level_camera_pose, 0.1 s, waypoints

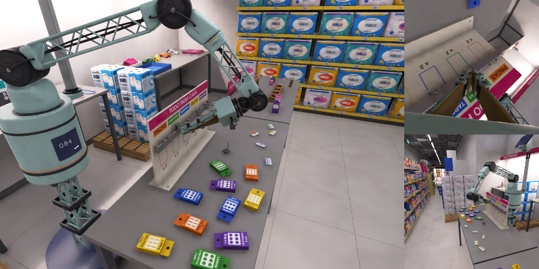R -81 500 919, -91 41 -3, -29 -70 -65, 3. Base. Camera 1574, -1 50 87, 100 1 0
R480625480409541497471430435003 B500500500

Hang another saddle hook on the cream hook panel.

R480628480409541496471430435000
